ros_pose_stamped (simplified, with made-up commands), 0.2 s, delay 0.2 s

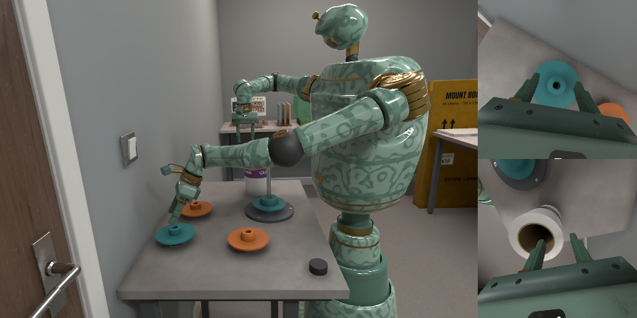R 337 -334 242, 0 2 -100, 98 -21 0, 48. L 653 23 93, 50 3 -87, 6 -100 0, 68. Base. Camera 580 888 504, -16 -95 -27, -98 18 -4
right_pose: {position: {x: 0.3370, y: -0.3343, z: 0.2417}, orientation: {x: -0.778, y: -0.628, z: -0.005, w: 0.007}}
right_gripper: {position: 0.0480}
left_pose: {position: {x: 0.6528, y: 0.0227, z: 0.0933}, orientation: {x: -0.966, y: -0.027, z: -0.258, w: 0.008}}
left_gripper: {position: 0.0679}
base: {forward: 0.0000, left: 0.0000, turn_left: 0.000}

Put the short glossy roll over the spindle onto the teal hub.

right_pose: {position: {x: 0.3373, y: -0.3344, z: 0.2339}, orientation: {x: -0.778, y: -0.629, z: -0.002, w: 0.006}}
left_pose: {position: {x: 0.6529, y: 0.0228, z: 0.0932}, orientation: {x: -0.966, y: -0.027, z: -0.258, w: 0.008}}
